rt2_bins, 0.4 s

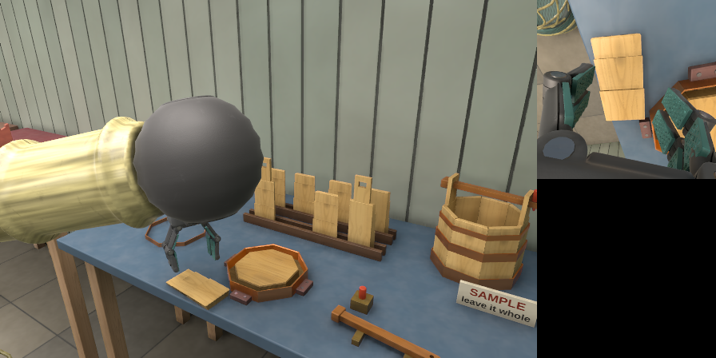R 571 -187 77, -2 -12 -99, 99 -14 0, 81. Camera 274 -903 563, 54 75 -37, 80 -59 -3

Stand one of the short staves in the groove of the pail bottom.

0 118 132 116 91 133 191 71
